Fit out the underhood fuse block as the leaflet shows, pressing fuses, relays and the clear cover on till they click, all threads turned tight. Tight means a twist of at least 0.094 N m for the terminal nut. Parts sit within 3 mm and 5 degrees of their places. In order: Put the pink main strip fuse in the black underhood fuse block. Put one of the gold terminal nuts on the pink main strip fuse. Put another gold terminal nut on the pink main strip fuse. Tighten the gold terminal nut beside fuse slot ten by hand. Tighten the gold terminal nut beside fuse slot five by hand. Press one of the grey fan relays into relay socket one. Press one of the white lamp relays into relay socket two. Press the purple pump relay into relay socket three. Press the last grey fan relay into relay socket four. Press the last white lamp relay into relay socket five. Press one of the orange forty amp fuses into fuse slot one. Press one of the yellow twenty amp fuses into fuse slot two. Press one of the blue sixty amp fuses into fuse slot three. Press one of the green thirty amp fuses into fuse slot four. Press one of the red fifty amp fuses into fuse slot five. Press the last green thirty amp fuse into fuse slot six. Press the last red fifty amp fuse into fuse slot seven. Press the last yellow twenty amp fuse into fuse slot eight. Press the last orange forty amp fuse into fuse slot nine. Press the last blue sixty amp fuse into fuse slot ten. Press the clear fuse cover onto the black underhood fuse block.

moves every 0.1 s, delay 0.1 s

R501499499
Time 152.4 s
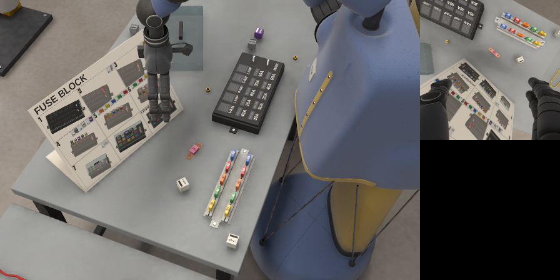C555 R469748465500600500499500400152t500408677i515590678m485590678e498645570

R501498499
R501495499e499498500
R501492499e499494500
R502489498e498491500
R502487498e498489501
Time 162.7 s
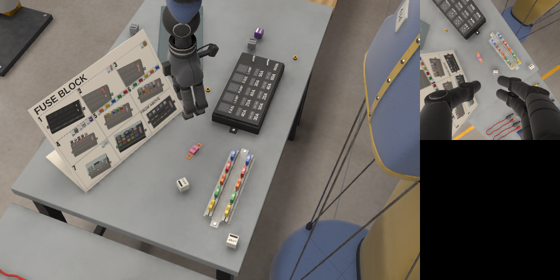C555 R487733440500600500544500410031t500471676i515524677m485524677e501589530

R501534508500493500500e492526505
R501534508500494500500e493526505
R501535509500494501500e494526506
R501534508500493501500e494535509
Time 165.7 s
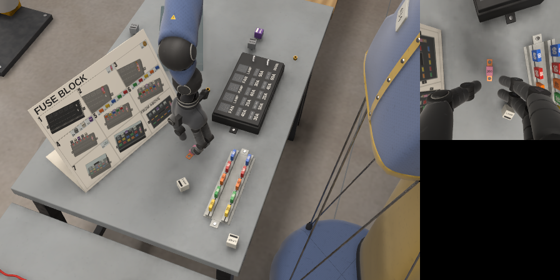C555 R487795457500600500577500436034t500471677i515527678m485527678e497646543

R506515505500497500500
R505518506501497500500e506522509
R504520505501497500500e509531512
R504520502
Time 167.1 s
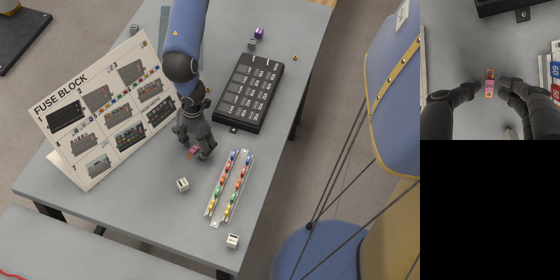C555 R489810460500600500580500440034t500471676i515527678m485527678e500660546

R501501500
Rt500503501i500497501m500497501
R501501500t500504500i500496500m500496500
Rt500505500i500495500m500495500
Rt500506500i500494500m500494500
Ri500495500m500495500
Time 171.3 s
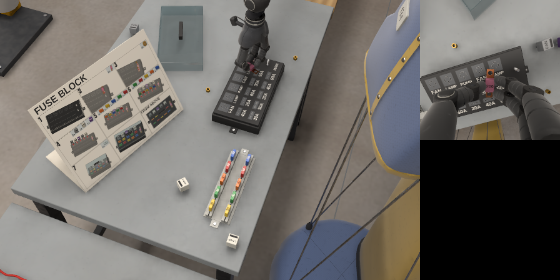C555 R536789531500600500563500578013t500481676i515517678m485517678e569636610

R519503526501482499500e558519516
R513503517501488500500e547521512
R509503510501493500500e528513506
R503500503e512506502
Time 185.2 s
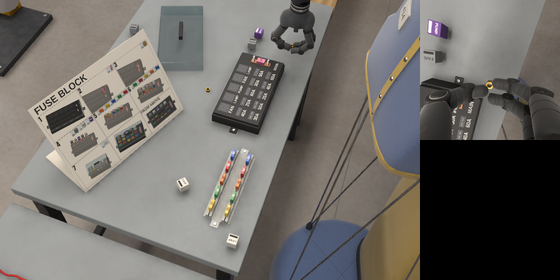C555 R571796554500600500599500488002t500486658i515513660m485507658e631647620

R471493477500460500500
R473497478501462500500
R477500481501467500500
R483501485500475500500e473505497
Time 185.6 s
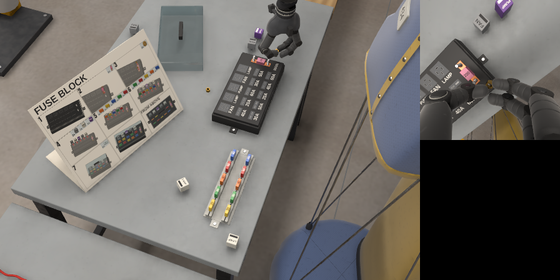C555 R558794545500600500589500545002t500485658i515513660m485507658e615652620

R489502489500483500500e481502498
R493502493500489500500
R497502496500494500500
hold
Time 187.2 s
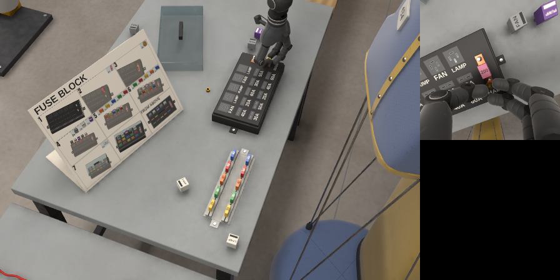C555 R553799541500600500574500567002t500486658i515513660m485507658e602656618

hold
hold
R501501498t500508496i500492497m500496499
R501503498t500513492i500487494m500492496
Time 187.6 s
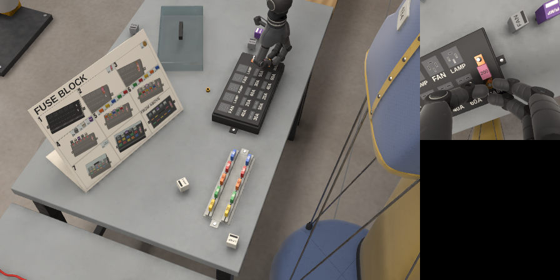C555 R553800541500600500574500567002t500486658i515513660m485507658e602656618

R501504499t500514491i500486493m500491495
R501503499t500510494i500489495m500496498
Rt500503498i500496498m500502501
Rt500499500i500501500m500505502
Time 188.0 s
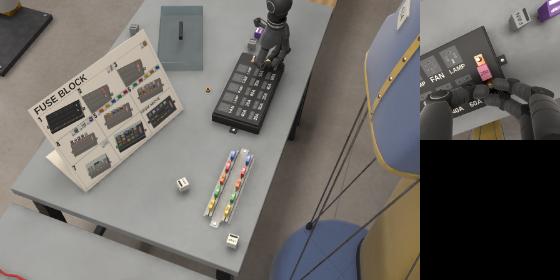C555 R553801541500600500574500567000t500487658i515513660m485500655e601657618

Rt500497500i500502500m500506502
Rt500496500i500503500m500506501
R501499499t500495500i500504500m500506501
Rt500495501i500505500m500511502
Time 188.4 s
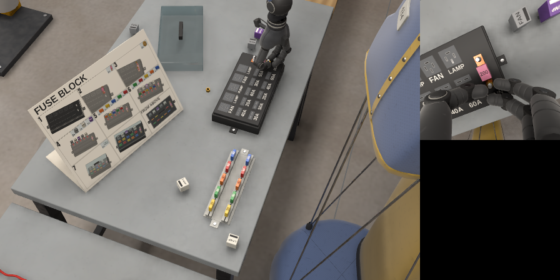C555 R553802541500600500574500567004t500484658i515516660m485506657e601657618

Rt500497500i500503500
Ri500501500m500508502
Ri500499500
hold
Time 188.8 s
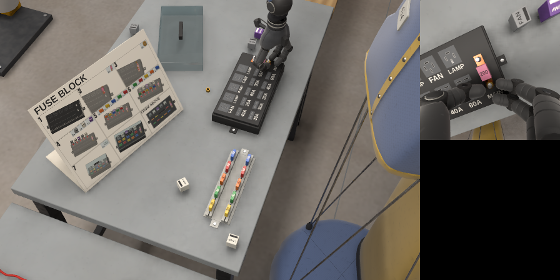C555 R553802541500600500574500567015t500480658i515520660m485516659e601657618

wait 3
R501498499
R501495499
R500491499
R500488498
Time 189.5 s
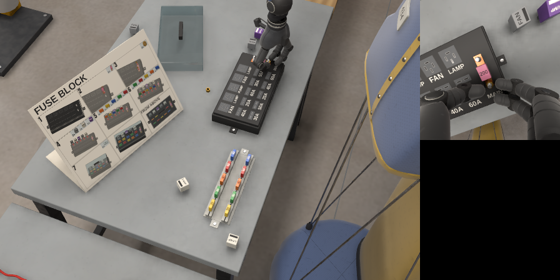C555 R553801541500600500574500567016t500480658i515519660m485518660e602656618

R501485498t500499500i500501500m500502500
R500484498500502500500
R497485498500506500500
R493489496500513500500t500499501i500501500
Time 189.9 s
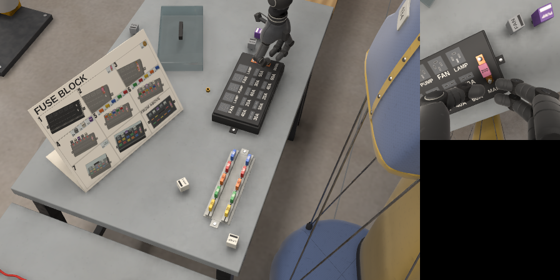C555 R553795541500600500575500566017t500479658i515519660m485519660e604655618

R488493495500521500500
R482497493500531500500e482500497
R478500492500538500500
R476502492500541500500
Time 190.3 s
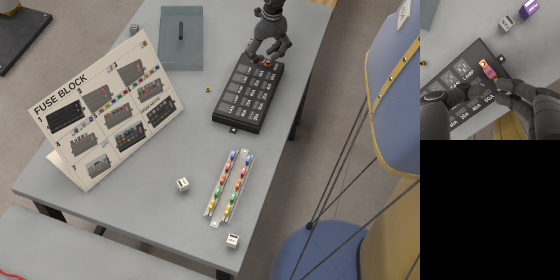C555 R547793539500600500593500538019t500478659i515520660m485520660e599654618

R477503491500542500500
R476502491500542500500
R475502492500543500500e476504493
R476502491500544500500e475503492
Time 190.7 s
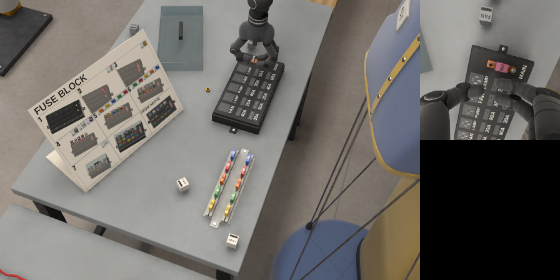C555 R536794536500600500597500475019t500478659i515520660m485520660e588657615

R475502491500544500500
R475502491500544500500
R475503491500544500500
R474502491501545500500e477506491
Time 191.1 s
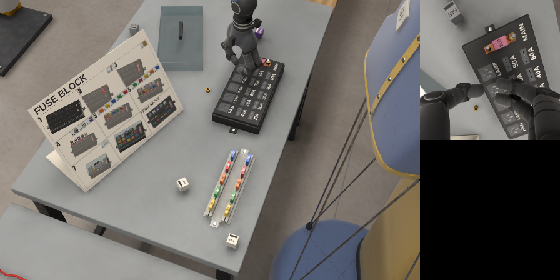C555 R525796533500600499559499419019t500478659i515520660m485520660e577660612

R475502491501545500500e478505491
R474502490500545501500e482507491
R474503490500545501500e483509491
R476504491500544500500e483509491
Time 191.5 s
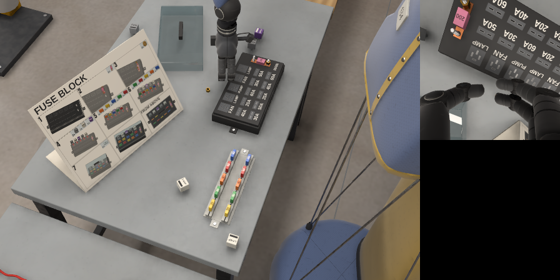C555 R512798529500600500493500400019t500478659i515520660m485520660e567663607

R476504492500542500500e484509491
R479506493500537501500e487510491
R484507493500530501500e489509492
R489508495500522500500
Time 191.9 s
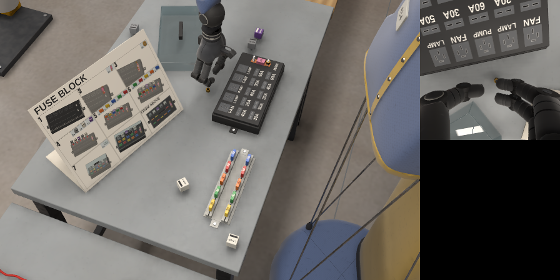C555 R502801526500600500435500424019t500478659i515520660m485520660e559667603

R493507497500514500500
R496505498500508501500
R498503498500504501500
R500501498
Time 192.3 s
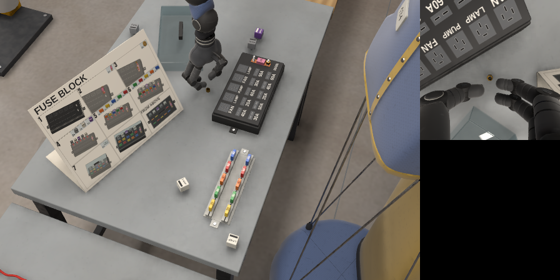C555 R498804525500600500418500443019t500478659i515520660m485520660e556670600

hold
hold
hold
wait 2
R501502499501498500500
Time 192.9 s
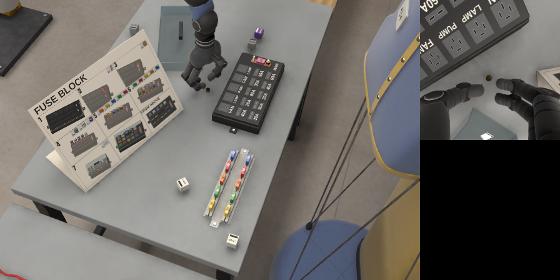C555 R497805524500600500417500444019t500478659i515520660m485520660e556670600

R501505499501495500500
R502509498500491500500
R503513498500489500500
R503515499501491500500
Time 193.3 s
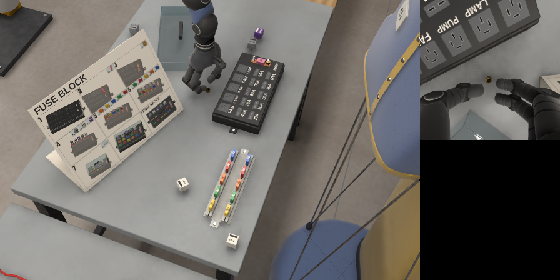C555 R498809524500600500424500436019t500478659i515520660m485520660e555672599

R501514500500495501500
R501511499500498501500
R502507499
hold
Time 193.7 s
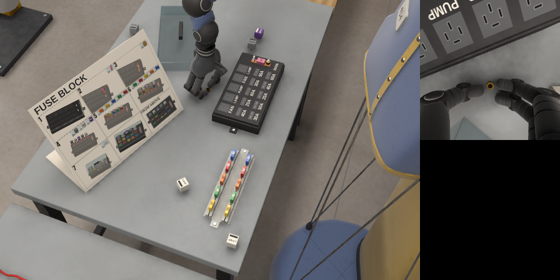C555 R498815524500600500428500430019t500478658i515520660m485520660e554675598

hold
Rt500504501i500497501m500497501
Rt500505501i500496501m500496501
Rm500496501
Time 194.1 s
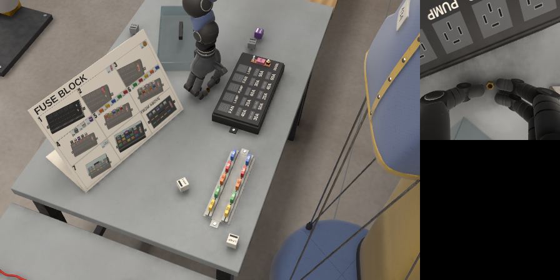C555 R498815524500600500428500430016t500480658i515519659m485519660e554675598

Rt500503500i500496500m500495500
Rt500503500i500496500m500495500
Ri500496500
Rt500498501i500501501m500496501
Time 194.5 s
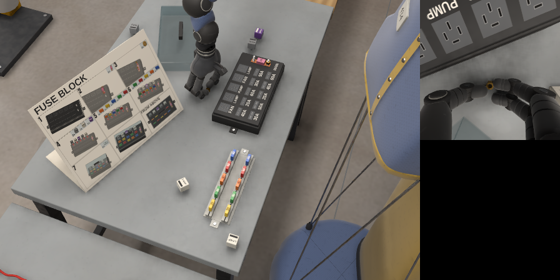C555 R498815524500600500428500430006t500485658i515514659m485513659e554675598

Rm500496501
Rm500496501
R502502499t500500501i500500501m500501501
Rt500502500i500499500m500501500
Rt500504499i500498500m500501500
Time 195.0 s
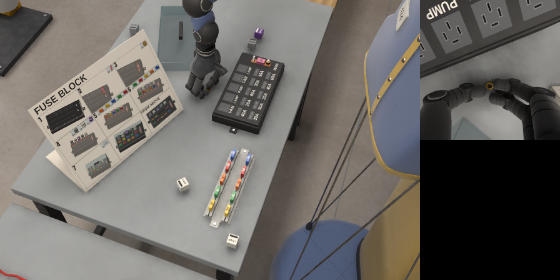C555 R498815524499600500428500430005t500484658i515514659m485508659e554675598

Rt500504498i500497499m500499499
Ri500496499
hold
Rm500498500
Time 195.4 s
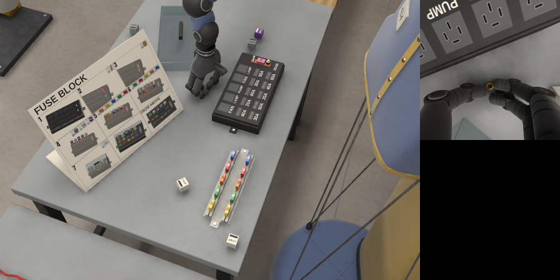C555 R498815524500600500428500430004t500485657i515514659m485508659e554675598

hold
hold
R502499499
R502497499
R501494499t500504499i500495499
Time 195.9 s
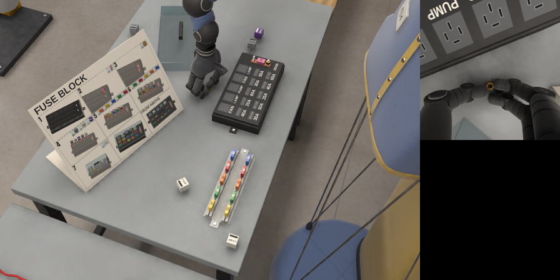C555 R498815524500600500428500430003t500485657i515514659m485507659e555675598

R501491498t500503499i500496499m500501500
R501491498
R501491499t500501500i500497499m500501501e499494501
R501490500
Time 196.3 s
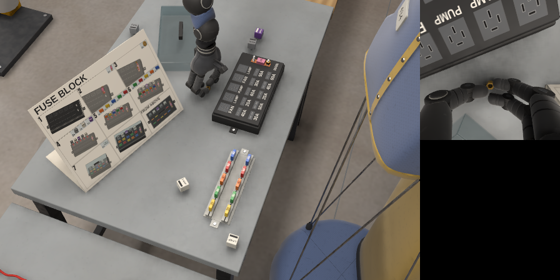C555 R498812524500600500428500430003t500486658i515514660m485507659e555674599

R501488500
R501483499
R503478500
R509476504
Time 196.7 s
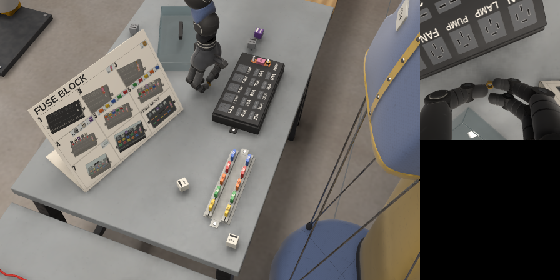C555 R498806524499600500428500431003t500485658i515514660m485508659e555671600

R516477508t500503499i500496499
R524480514500501499500
R532483518i500496498m500499499
R540487523500501500500t500504498i500495497e543485520
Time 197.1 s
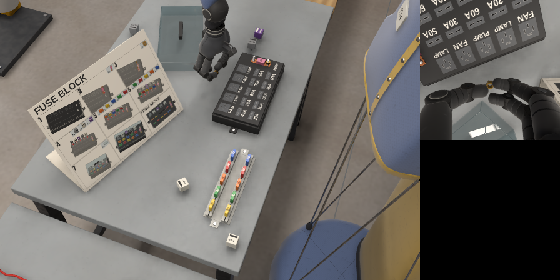C555 R507797530500600500428500431003t500485659i515514661m485508659e564666605

R546491527500502500500m500498499
R547496527t500503498i500496498m500499500
R544500524500501499500t500502499m500501500
R536502520
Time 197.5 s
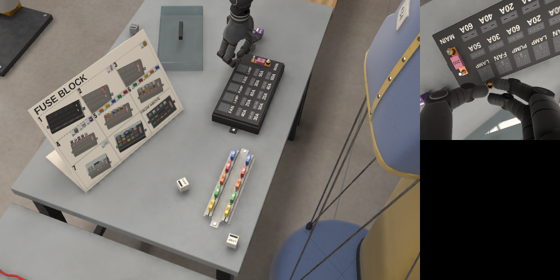C555 R526794542500600500426500432002t500486659i515514660m485506659e585660614

R527502516500501500500
R519502510
R512502506
R506501502
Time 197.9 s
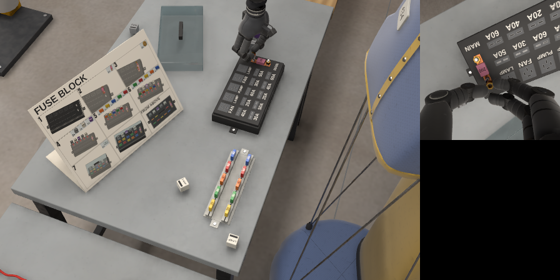C555 R537795548500600500426500433003t500486659i515514660m485508659e599657617

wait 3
R501498499
hold
hold
R500500499
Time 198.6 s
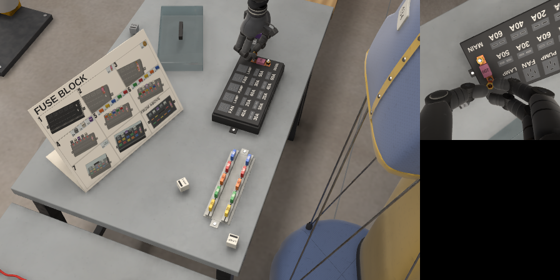C555 R538796549500600500425500433003t500486659i515514660m485508659e601657618

R499503500
R499504500
R500505499
R501505498
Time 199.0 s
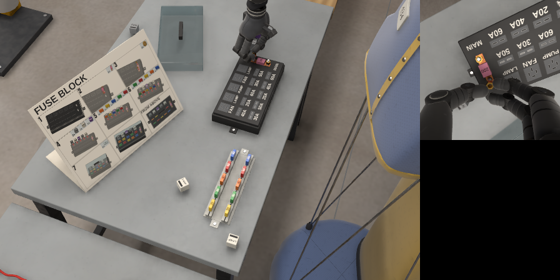C555 R537798549500600500425500433003t500486659i515514660m485508659e600657618

R501505498
R501502499
hold
Rm500499500
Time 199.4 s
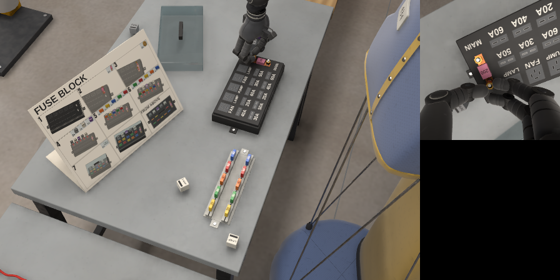C555 R537800549500600500426500433002t500486659i515514660m485508659e599658617

hold
R501499499t500503499i500496498
R501501499t500506497i500494497m500497499
R501503499t500509495i500491495m500495497
R500504499m500495497
R500503498t500507496i500492496m500497498
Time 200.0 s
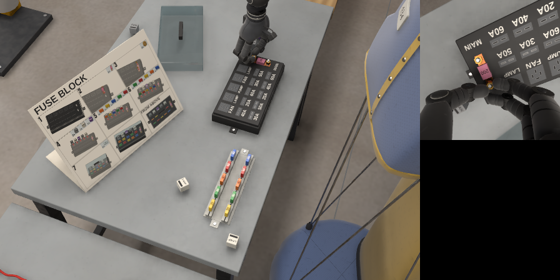C555 R537801549500600500425500433000t500487658i515514660m485505658e599659617

Rt500502499i500497499m500501501
Rt500498500i500501500m500504502
Rt500497500i500502500m500505502
Rt500496500i500504500m500506501
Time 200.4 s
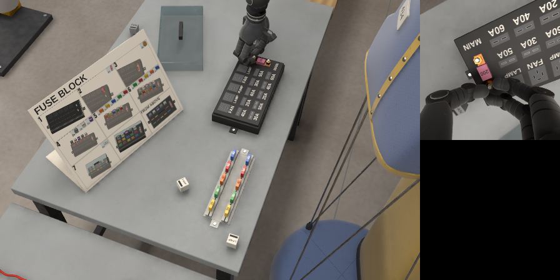C555 R537802549500600500425500433000t500486658i515514660m485504657e599659617

R501499499t500496500i500505500m500506500
Rt500495500m500510501
Ri500502500
Rt500499500m500507502
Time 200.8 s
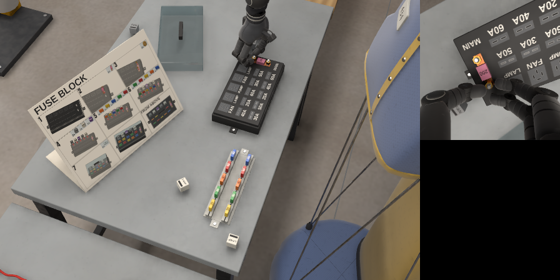C555 R537802549500600500426500433011t500481658i515518660m485512658e599659617

hold
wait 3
R501498499
hold
R501496499
